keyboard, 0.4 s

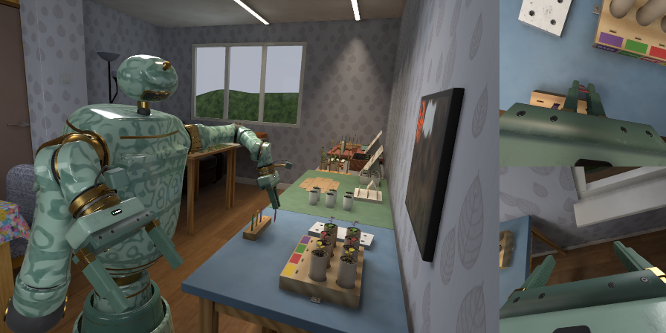R -132 259 411, 66 70 -26, -37 1 -93, 110. L 119 372 1115, 32 94 -12, -37 1 -93, 16. Base. Camera 502, 1 20 98, 100 -5 0

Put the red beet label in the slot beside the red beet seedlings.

L> d23 s87 x3
